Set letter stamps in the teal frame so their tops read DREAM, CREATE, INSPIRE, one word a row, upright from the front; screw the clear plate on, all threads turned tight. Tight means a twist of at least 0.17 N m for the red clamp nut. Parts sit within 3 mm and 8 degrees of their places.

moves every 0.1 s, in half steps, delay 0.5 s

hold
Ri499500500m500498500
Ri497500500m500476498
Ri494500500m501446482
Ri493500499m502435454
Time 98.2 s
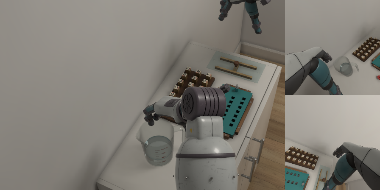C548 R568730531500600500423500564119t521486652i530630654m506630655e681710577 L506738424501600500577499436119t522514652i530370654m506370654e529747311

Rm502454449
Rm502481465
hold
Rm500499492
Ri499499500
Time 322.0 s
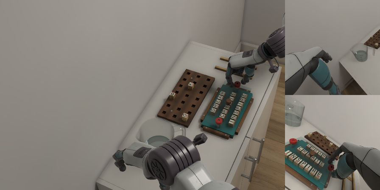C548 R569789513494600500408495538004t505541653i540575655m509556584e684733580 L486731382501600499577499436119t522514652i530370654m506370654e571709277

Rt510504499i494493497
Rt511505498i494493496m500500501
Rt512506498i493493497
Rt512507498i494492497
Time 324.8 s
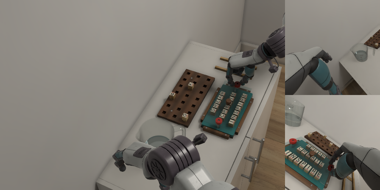C548 R569789513494600500408495538004t513541653i532575655m509556586e684733580 L486731382501600499577499436119t522514652i530370654m506370654e571709277

Rt498497499i502503499
Rt492500500i508500500
Rt487505500i513496500
Rt486508500i514492500
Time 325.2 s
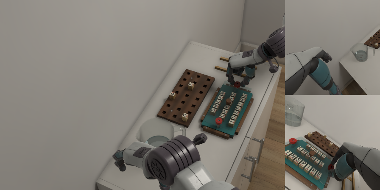C548 R569789513494600500408495538008t520538653i524577655m509556586e684733580 L486731382501600499577499436119t522514652i530370654m506370654e571709277

Rt491509500i508492500
Rt499509500i501491499
Rt506510499i495490498
Rt509510499i494489497
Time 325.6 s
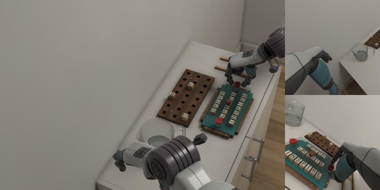C548 R569789513494600500408495538014t518534653i527581655m509556586e684733580 L486731382501600499577499436119t522514652i530370654m506370654e571709277

Rt509505500i495493498
Rt509504500
Rt510504499i495494497
Rt510504498i494494496
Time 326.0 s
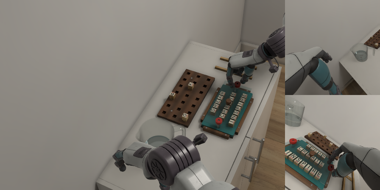C548 R569789513494600500408495538000t505544653i540572655m509556586e684733580 L486731382501600499577499436119t522514652i530370654m506370654e571709277

Rt511505498i493493497
Rt511506498i493492497
Rt512507498i494492497
Rt511509497i495491497
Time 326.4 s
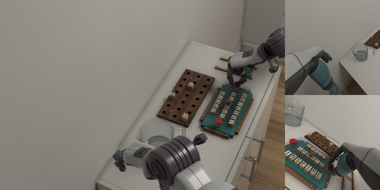C548 R569789513494600500408495538000t508546654i537571656m509556586e684733580 L486731382501600499577499436119t522514652i530370654m506370654e571709277

Rt509510497
Rt503498500i498502500
Rt502495500i500505500
Rt500495500
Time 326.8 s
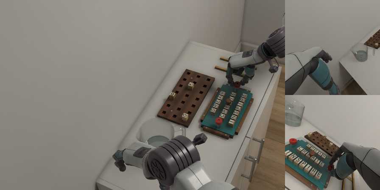C548 R569789513494600500408495538005t513541653i530576656m509556586e684733580 L486731382501600499577499436119t522514652i530370654m506370654e571709277

Rt495498500i505502500
Rt488503500i511498500
Rt485507500i515493500
Rt488509500i512492500
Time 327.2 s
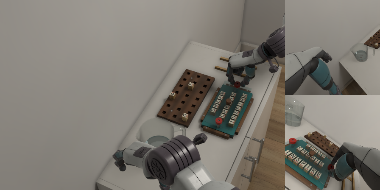C548 R569789513494600500408495538008t520538653i523577655m509556586e684733580 L486731382501600499577499436119t522514652i530370654m506370654e571709277

Rt496509499i504492499
Rt504510499i497491498
R500502500t509511499i494489497
Rt509506500i494491498
